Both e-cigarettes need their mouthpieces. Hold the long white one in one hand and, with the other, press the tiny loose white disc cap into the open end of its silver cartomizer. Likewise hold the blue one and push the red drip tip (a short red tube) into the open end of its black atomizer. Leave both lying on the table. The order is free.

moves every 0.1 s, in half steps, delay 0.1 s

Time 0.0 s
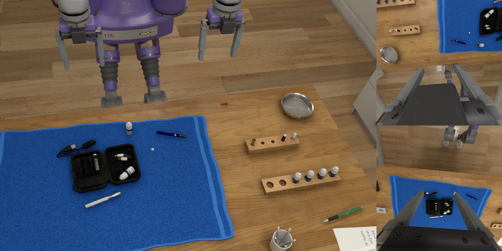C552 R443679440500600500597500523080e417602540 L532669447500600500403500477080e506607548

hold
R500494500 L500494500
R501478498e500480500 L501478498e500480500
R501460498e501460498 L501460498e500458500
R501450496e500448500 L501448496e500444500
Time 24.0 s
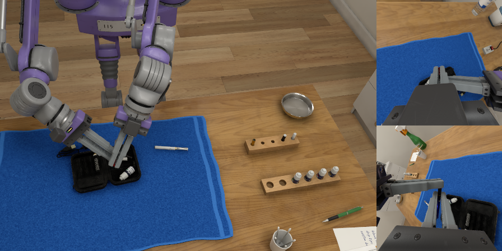C552 R470701383575563480435568466008e418616486 L469698375466582454406465508004e496620504

L498500501
R500498494499502498500 L498500499
hold
L502500501
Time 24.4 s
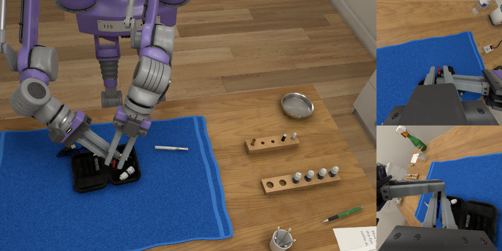C552 R470701382576562479435568466008e418617486 L469698375466583456406466508020e496621503

hold
hold
hold
L506480500
R498500499499500502500 L513464500
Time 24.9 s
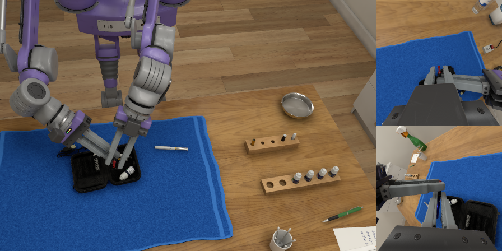C552 R470701382576562479435568466008e418617486 L469698375466583456406466508020e496621503

R498502501501500509500 L514466502
R493506504505498518500 L511476504503500497500
R480514502506498527500 L511482504506500495500
R465522498506498533500 L511484504506500495500
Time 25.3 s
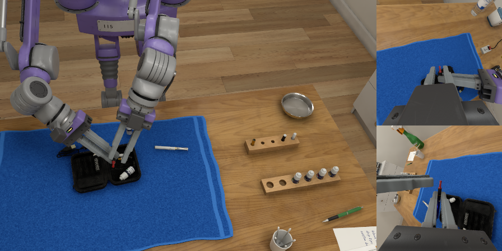C552 R469702382572567480431564467008e418616487 L472691376467584457406466508020e497619505

R451528495508498536500 L513486506506500495500
R440534492508498536500 L514488509506500495500
R432542490508498536500 L515492511506500495500
R427546486507496538500 L517494512506500495500
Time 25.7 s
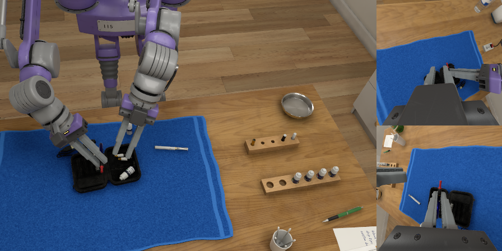C552 R459707381553584485417546468008e419617486 L475688377469587460405469506020e497619505

R425550485507496538500 L515496511506500495500
R426552483508498536500 L515498511507500496500
R427552484510498536500 L514500510508500494500
R433552486510496536500 L514500510506500494500
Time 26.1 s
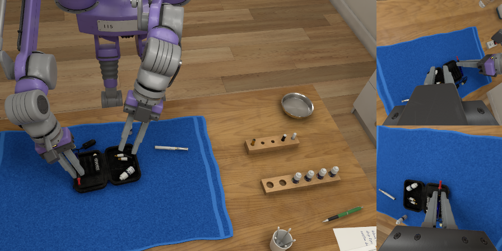C552 R443718378528596491408524468008e419625481 L478687380472589465404472505020e498619505

R443554487508496534500 L512500510506500495500
R453552490508498530500 L510502509506500495500
R469544493504498520500 L508502507506500495500
R484532497 L505502504506500495500
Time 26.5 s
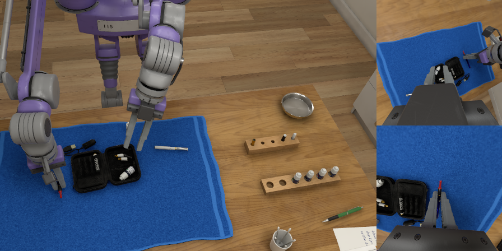C552 R430730375504600498406503467008e420639475 L481687382476592469403476504020e498619505

R494520500 L503500503506500495500
R498512499
L500500500
R500502500500500500512
